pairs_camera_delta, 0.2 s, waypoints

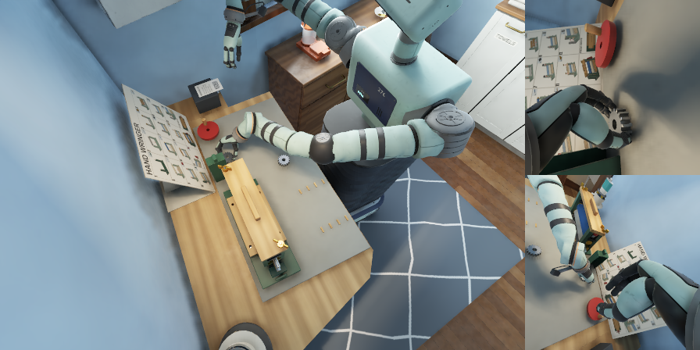R -90 -381 829, 5 45 89, -42 82 -39, 23, tips 13 22 104, 17 58 105, 3 57 105. L -142 -78 1006, -13 80 59, 93 29 -20, 41, tips 13 -13 105, 17 -70 105, 4 -63 106. Base. Camera 875, -6 -45 -89

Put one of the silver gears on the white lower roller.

R: position x=+0 y=+0 z=+0 grip=+1 thumb thumb_x=+0 thumb_y=+0 thumb_z=+0 index index_x=+0 index_y=+0 index_z=+0 middle middle_x=+0 middle_y=+0 middle_z=+0 | L: position x=+1 y=+1 z=+1 rotation rx=-0.1 ry=+0.2 rz=-0.1 grip=-1 thumb thumb_x=+0 thumb_y=+1 thumb_z=+0 index index_x=+1 index_y=+1 index_z=+0 middle middle_x=+0 middle_y=+0 middle_z=+0 | base forward=+0 left=+0 turn_left=+0.0
